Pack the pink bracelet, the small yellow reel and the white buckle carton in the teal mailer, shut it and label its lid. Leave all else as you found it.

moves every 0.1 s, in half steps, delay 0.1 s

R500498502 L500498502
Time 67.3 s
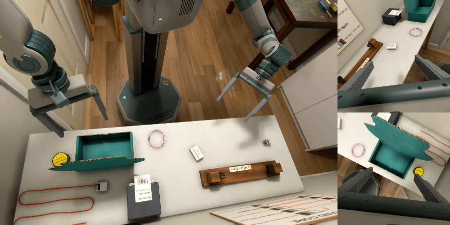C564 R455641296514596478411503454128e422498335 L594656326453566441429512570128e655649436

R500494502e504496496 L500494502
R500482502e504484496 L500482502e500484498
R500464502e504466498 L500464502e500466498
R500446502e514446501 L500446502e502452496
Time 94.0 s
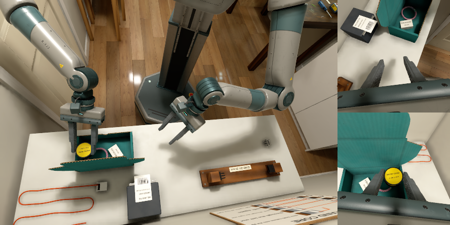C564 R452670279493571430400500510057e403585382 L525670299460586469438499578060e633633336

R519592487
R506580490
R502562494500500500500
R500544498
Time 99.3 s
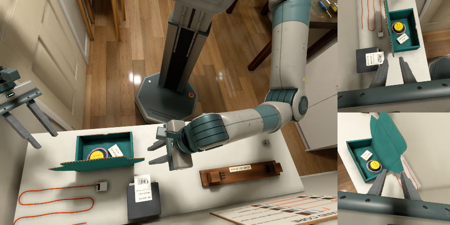C564 R430644282544571445453466418044e391582403 L510650275458591494485500599034e615608312

R515496463527468531500
R515496465527468531500
R513494462527468531500
R511496464527468533500
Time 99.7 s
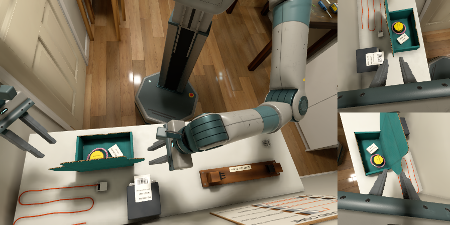C564 R431644277540583462471472408040e398577385 L510650275458591494485500599034e615608312

R511494462527468533500
R511494464527468533496
R511492462527466531500
R511492466525468529496
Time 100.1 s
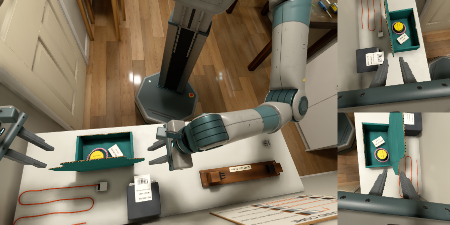C564 R433644270531593481492483402040e411572366 L510650275458591494485500599034e615608312

R511492470523472527500
R509492480517480521500
R506494490
hold
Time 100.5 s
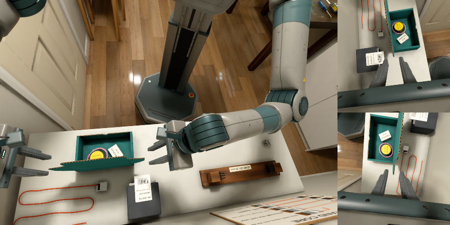C564 R434643264517599500512498401034e430568350 L511650275458591494485500599034e615608312

hold
hold
R500498504500500502500
R502498504
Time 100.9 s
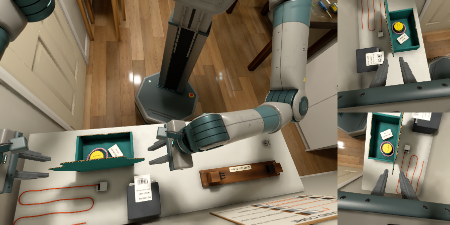C564 R434643263514599502514500401034e435567347 L510650275458591494486500599034e615608312

hold
R504506506 L498506500
R504524506 L488522500
R506546508 L478542499
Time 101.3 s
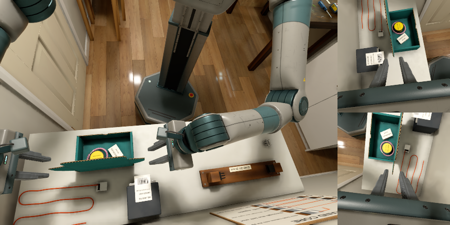C564 R434643263514599502515500401034e435567347 L511650275458590494485500599034e615608312

R510564506 L472560499
R512572506498500500496 L470566497500500500496
R514568507 L470562499
R512552506 L478548499
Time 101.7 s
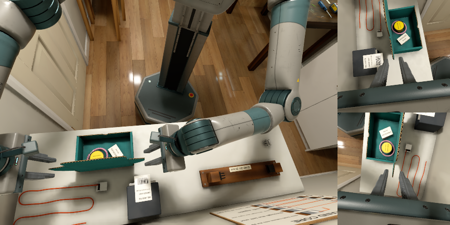C564 R435650263514599502514500401034e437572346 L507657274458591494486500599032e611611314

R508530508
hold
L500502502
hold
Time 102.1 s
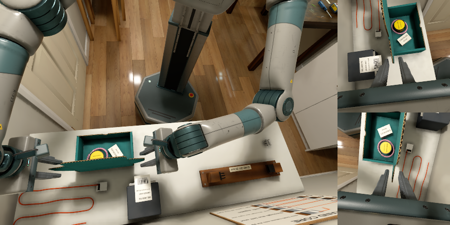C564 R436659263514599502514500401030e438576346 L504664274458591494486500599030e608614315

hold
R502498504500500500470 L500498502500500500470
hold
hold
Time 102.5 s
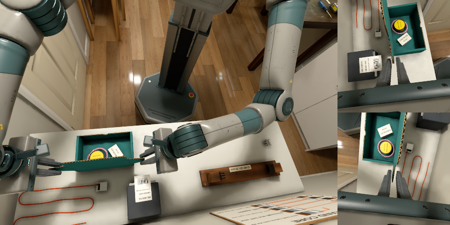C564 R436659263514599502514500401003e438576346 L503665274458591494486500599002e608614315

R504496506
R504496506500504500500 L502498504500496500500
R504496508500512500500 L500498506500488500500
R504496512500524500500 L500498510500476500500e494518510
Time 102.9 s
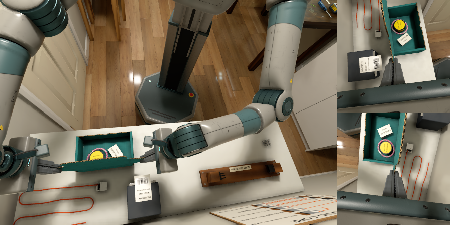C564 R436659263514599502514500401002e439576346 L503665274458591494485500599002e608614315

R503496516500536500500 L497498516500464500500
R503496520500544500500 L495498520500456500500
R503496520500548500500 L493498522500452500500
R505498518500550500500 L491498522500450500500
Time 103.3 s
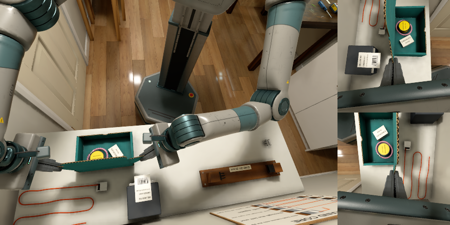C564 R436659265514599499495500400002e433576350 L503665276460590486466500594002e608617317

R505498518500552500500 L489498520500450500500
R507498516500552500500 L489498520500448500500
R507498518500552500500 L487498518500448500500
R509498516500552500500 L487498518500448500500
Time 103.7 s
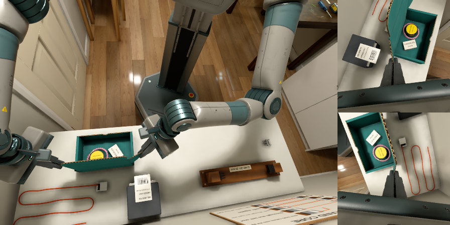C564 R436659267513599496471500404002e425576355 L502665278464590477445500583002e605621320

R509496516500552500500 L485498517500448500500
R509496516500552500500 L485498517500448500500e445512514
R509496516498552500500 L483498515500448500500e448494500
R511498516496550500500e479494517 L483500515498450500500e452476486
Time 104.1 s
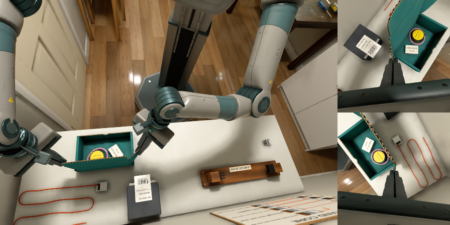C564 R438659270511599492442500419002e420575359 L499665281474591467421500561002e598625323

R511498516494550498500 L481500515494450500500e453464478
R513500517492550498500 L481502515492450500500e449458476
R513500517492550496500 L481502513492450500500e445456476
R513500519490550496500 L481502513490450502500e441454478
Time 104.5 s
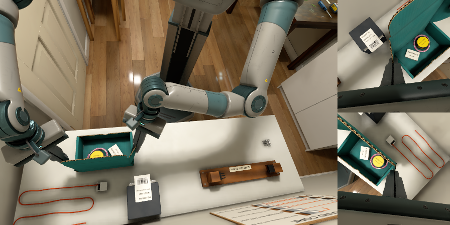C564 R439659272509599486422498438002e415574363 L496665283484589458407501537002e591621321

R513502519488550494500 L481504513488452502500e437454482
R513502520486548493500 L481506513486452501500e432454488
R513504520484548491500 L483506513482454503500e428456491
R513506522480544489500 L483510513478456503500e426460499
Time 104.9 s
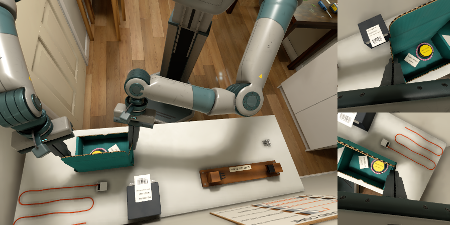C564 R440660274507597478409497458002e410575368 L493666285495586450401502514002e582614318

R511508522476542489500 L485512513474458503500e426470507
R509512524470536487500 L487516514468464503500e425480515
R507516528464530487500 L489518516464470503500e427488521
R505518530460522487500 L491522518458478500500e429488525
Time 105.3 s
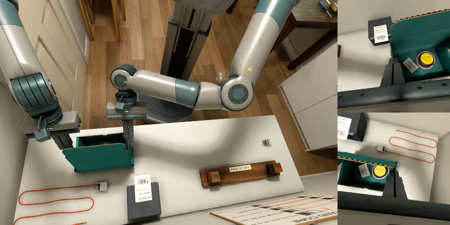C564 R442662278506592462401499483002e404577377 L490668287508577436401501488002e570608318

R503522530456514488500 L495524518456486498500e429486525
R501526530454506490500 L499528518452494496500e427484529
R499528530452502490500 L501530516452498494500e423486535
R499526526456500492500 L502528512454498494500e422490541
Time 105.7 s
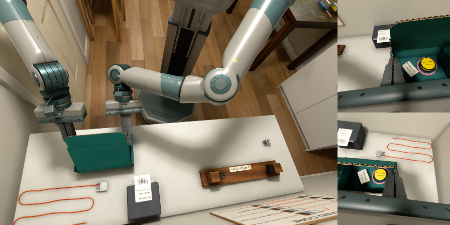C564 R442666282508579440401502490002e397585391 L489672289514559420402498482002e559606322

R499524522464500495500 L502522510462498495500e430496541
R501516516474498497500 L502516506472498497500e447498536
hold
hold
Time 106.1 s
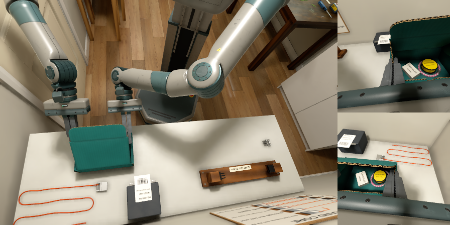C564 R441669285510566425401503490002e395596404 L488676291515542411402497482002e549605328

R504500504
hold
hold
hold
R502498504502500498516
